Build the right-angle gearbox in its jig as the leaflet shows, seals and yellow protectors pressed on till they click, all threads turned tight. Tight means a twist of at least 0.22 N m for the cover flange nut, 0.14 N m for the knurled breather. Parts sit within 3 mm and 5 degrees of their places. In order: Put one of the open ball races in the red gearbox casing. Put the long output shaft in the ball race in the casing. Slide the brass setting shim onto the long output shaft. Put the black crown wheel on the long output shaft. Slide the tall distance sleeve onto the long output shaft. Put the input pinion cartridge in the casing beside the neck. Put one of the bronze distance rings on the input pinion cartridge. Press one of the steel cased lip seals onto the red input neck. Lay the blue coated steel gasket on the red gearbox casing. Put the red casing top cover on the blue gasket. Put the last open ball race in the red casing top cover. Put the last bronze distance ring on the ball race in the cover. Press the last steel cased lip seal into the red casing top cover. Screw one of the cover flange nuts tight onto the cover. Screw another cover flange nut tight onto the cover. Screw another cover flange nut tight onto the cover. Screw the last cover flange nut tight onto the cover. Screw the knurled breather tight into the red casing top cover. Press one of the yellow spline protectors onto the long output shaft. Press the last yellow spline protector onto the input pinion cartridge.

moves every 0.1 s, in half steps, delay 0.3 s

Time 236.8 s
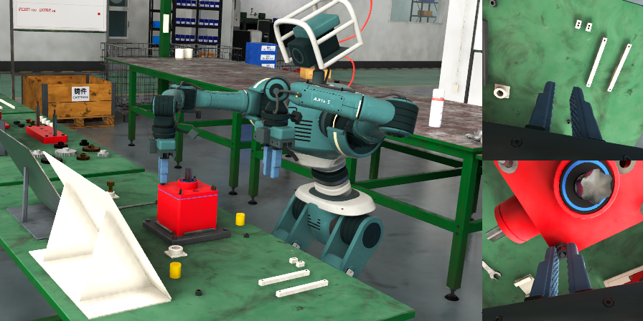C513 R453628712501600501520500402012e458578786 L525606652500600500556500417020e600563647

R499500502502620500500
R499500502502622501500
R499500502502620501500
R499500502502620500500
R499500502502620500500
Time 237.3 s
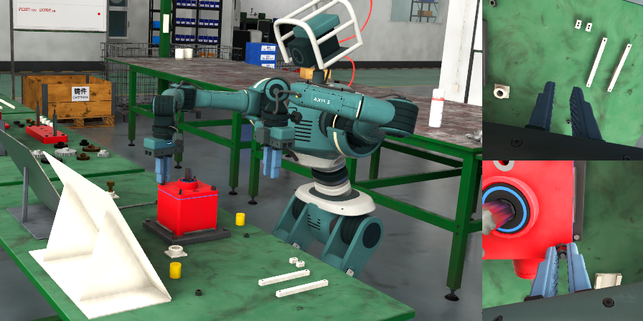C513 R452628711501600500416501446012e458577786 L525606652500600500556500417020e600563647

R500500502502620501500
R500500502502620501500
R500500502502620500500
R500500502502620500500
R500500502502620500500
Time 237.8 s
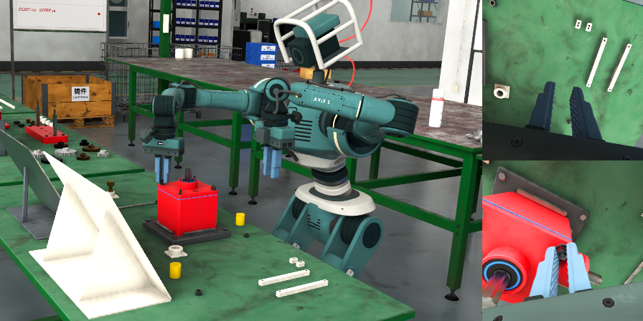C513 R452628711501600500413500550012e458577786 L525606652500600500556500417020e599563647

R500500502502620500500
R500500502502620500500e502488500
R500500502502620500500
R500500502502620500500
R500500502502622500500
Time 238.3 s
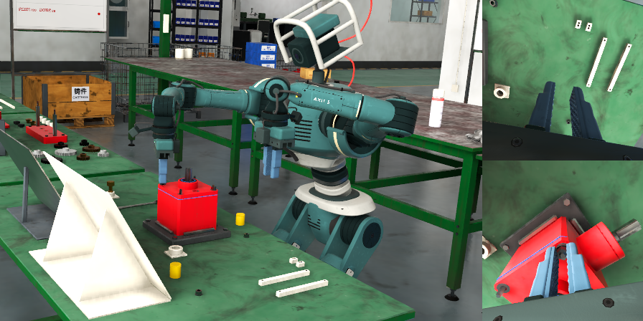C513 R452628711501600500504500600012e458575786 L525606652500600500556500417020e599563647

R500500502502620500500
R500500500502612500500
R500500500502572500500
R500500500502528500500
hold
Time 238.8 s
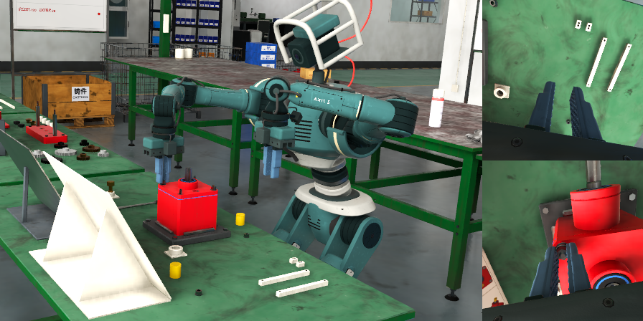C513 R452629712501600500590500543012e459573786 L525606652500600500556500417020e599563647

hold
R500500500500500500510
R500500500500500500508
hold
hold
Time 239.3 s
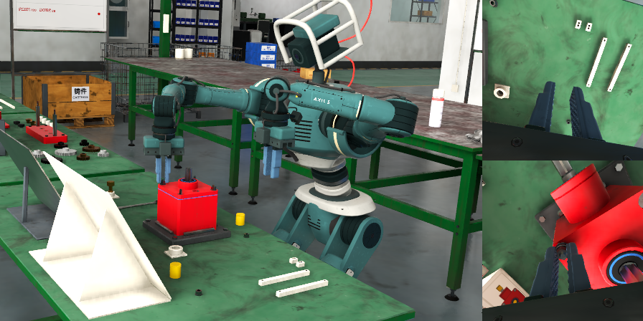C513 R452629712501600501597499522012e459573786 L525606652500600500556500417020e599563647

R500500500500492500500
R500500500500450500500
R500500500500406500500
R500500500500386500500
R500500500500380500500
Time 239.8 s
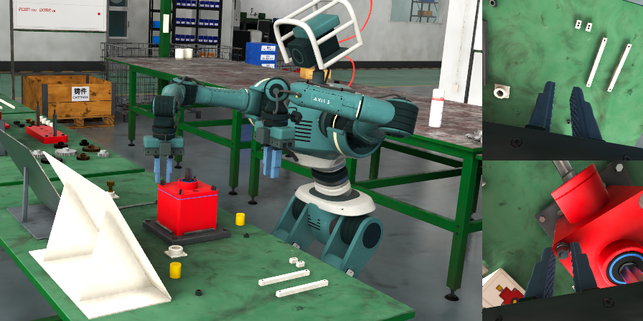C513 R452629712500600501596499528020e459573786 L525606652500600500556500417020e599563647

R500500500500380500500
R500500500500380498500
R500500500500380498500
R500500500500380500500
R500500500500380500500
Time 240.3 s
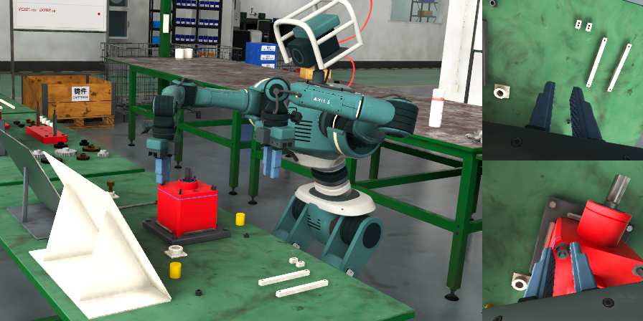C513 R452628712500600501535499594020e459575786 L525606652500600500556500417020e599563647

R502500500500380500500
R500500500498380500500
R500500500498380499500
R500500500500380498500
R500500500500380500500
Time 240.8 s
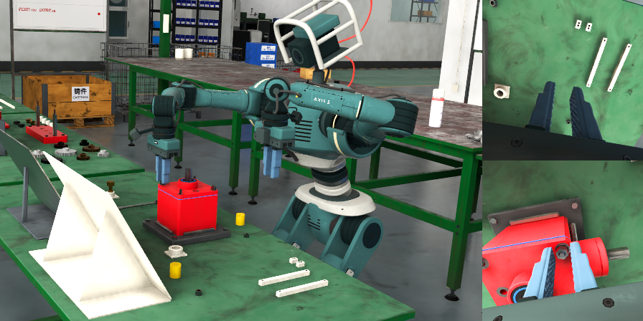C513 R452628712501600501433500574020e459576786 L525606652500600500556500417020e599563647

R500500500500380500500
R500500500500380500500
R500500500500380500500
R500500500500380498500
R500500500500380498500
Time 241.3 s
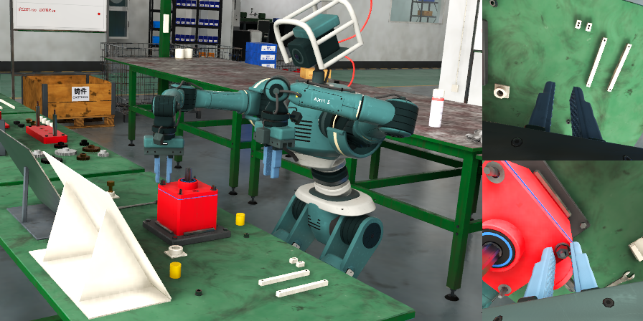C513 R452628712501600501407501464020e458578786 L525606652500600500556500417020e599563647

R500500500500380498500
R500500500498380500500
R500502500498380500500
R500502500500380500500
R500500500500388500500
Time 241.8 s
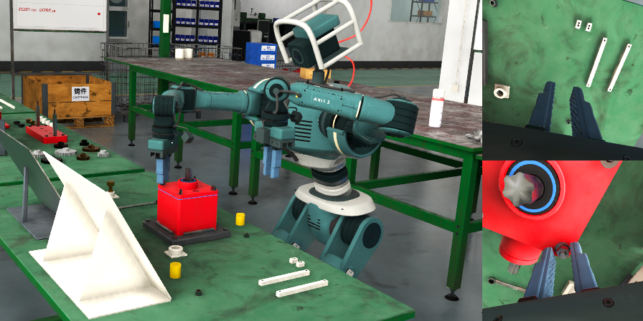C513 R452628712501600501489501401020e458579786 L525606652500600500556500417020e599563647

R500500500500430500500
R500500500500472500500
hold
hold
R500500500500502500480
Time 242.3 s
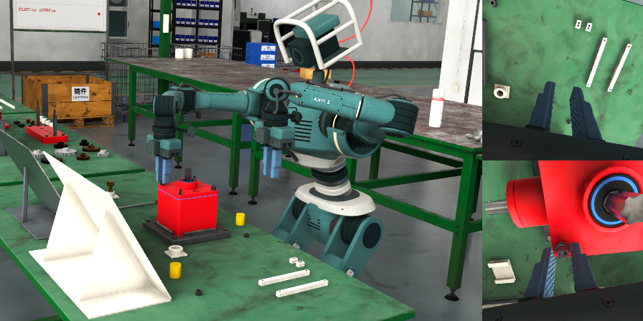C513 R452628712500600501567500426020e458579786 L525606652500600500556500417020e599563647

hold
hold
hold
R500500500500508500500
R500500500500548500500
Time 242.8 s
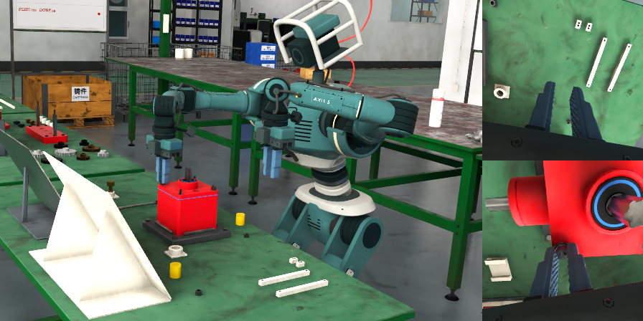C513 R452629712500600501568500427012e458579786 L525606652500600500556500417020e599563647

R500500500500592500500e500488502
R500500500502614500500
R498500500502620500500
R499500502500620500500
R499500502500620502500
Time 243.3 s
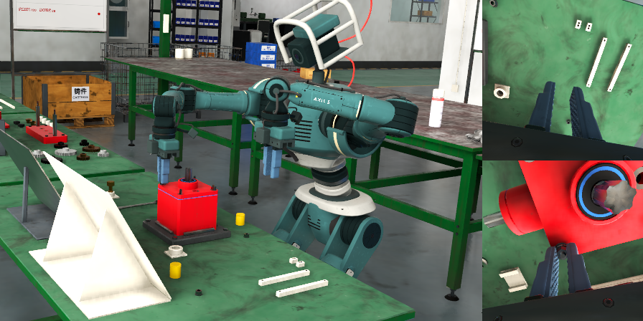C513 R453629712501600501530500405012e458578786 L525606652500600500556500417020e599563647

R499500502502622501500
R499500502502620501500
R499500502502620501500
R499500502502620500500
R500500502502620500500
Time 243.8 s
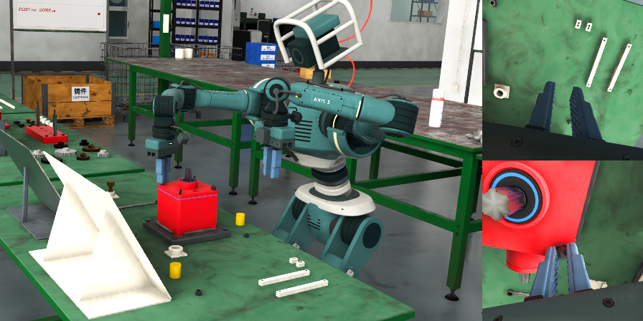C513 R452629711501600500429501429012e458577786 L525606652500600500556500417020e599563647

R500500502502620500500
R500500502502620500500
R500500502502620500500
R500500502502620500500
R500500502502620500500
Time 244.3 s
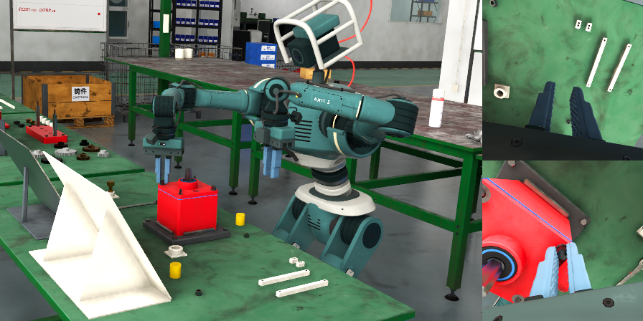C513 R452629711501600500402501519012e458577786 L525606652500600500556500417020e599563647

R500500502502620500500
R500500502502620500500
R500500502502620500500
R500500502502620500500
R500500502502620500500
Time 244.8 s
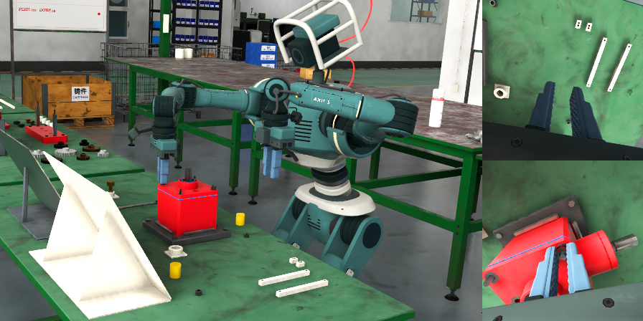C513 R452629711501600500482500598012e458576786 L525606652500600500556500417020e599563647

R500500502502622500500
R500500502502622500500
R500500502502612500500
R500500500502572500500
hold
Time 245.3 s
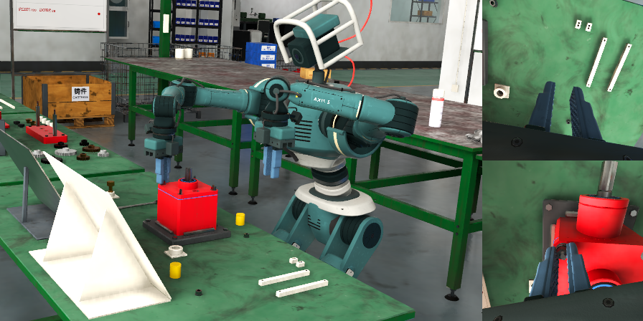C513 R452629712500600500579500561012e458575786 L525606652500600500556500417020e599563647

hold
hold
R500500500500500498510
R500500500500500500508
hold
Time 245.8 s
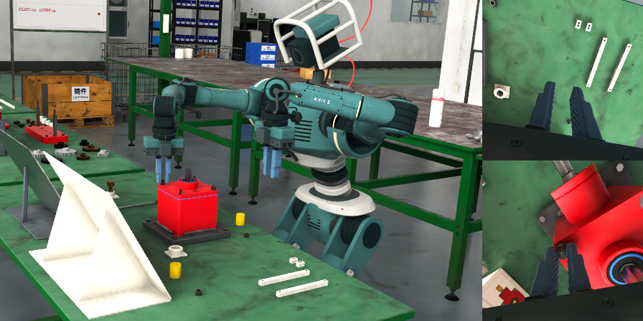C513 R452629712500600501597500523012e459574786 L525606652500600500556500417020e599563647

hold
R500500500500474498500
R500500500500428498500
R500500502500394500500
R500500500500382500500e500500502
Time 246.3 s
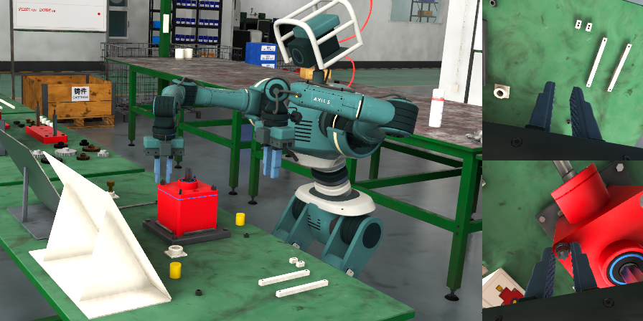C513 R452629712501600501596499529020e459574786 L525606652500600500556500417020e599563647

R500500500500380500500
R500500500500380500500
R500500500500380500500
R500500500500380498500
R500500500500378498500
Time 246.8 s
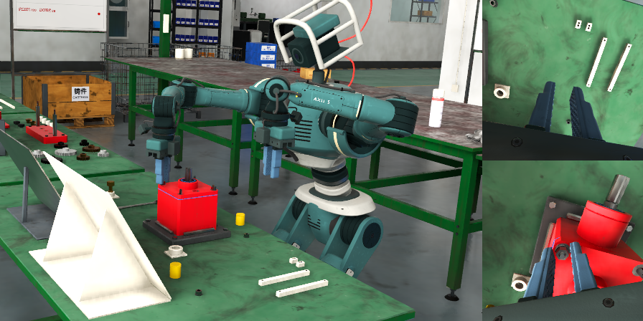C513 R452629712501600501535499594020e459575786 L525606652500600500556500417020e599563647

R500500500498378500500
R500500500498380500500
R500500500500380500500
R500500500500380500500
R500500500500380498500
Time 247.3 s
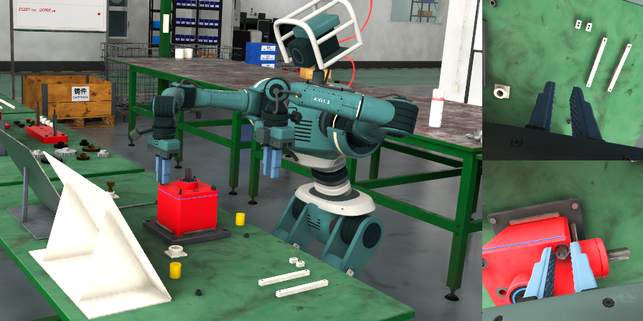C513 R452629712500600501425500566020e458577786 L525606652500600500556500417020e599563647

R500500500500382498500
R500500498500380500500
R500500500498380500500
R500500500500380500500
R500500500500380498500
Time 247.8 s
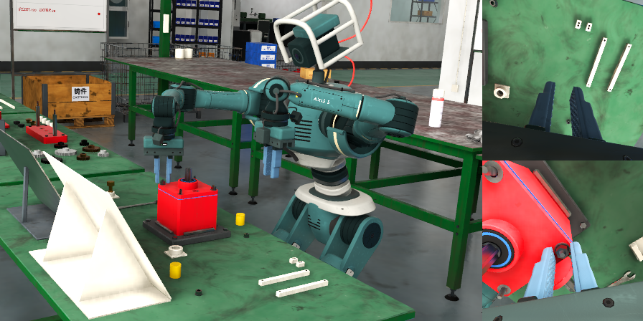C513 R452629712501600501407501464020e458578786 L525606652500600500556500417020e599563647

R502500500500380498500
R500500500500380500500
R500500500500380500500
R500500500500380500500
R500500500500380498500
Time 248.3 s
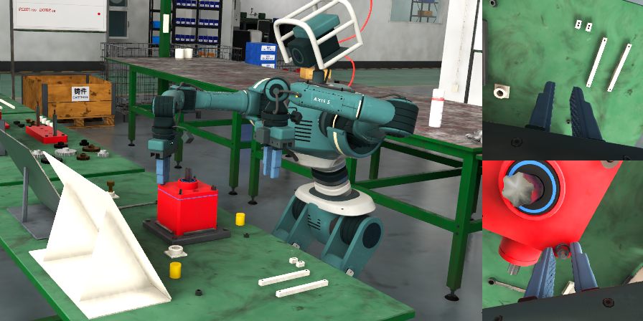C513 R452629712501600501478501402020e458579786 L525606652500600500556500417020e599563647

R500500500500406498500
R500500500500452500500
hold
hold
hold
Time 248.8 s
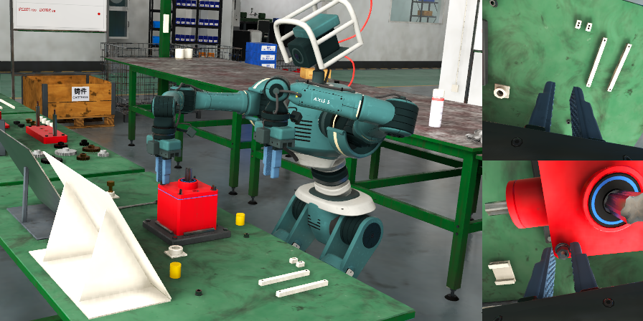C513 R452629712501600501568500427020e458579786 L525606652500600500556500417020e599563647

hold
R500500500500500500480
hold
hold
hold
R500500500500526500500
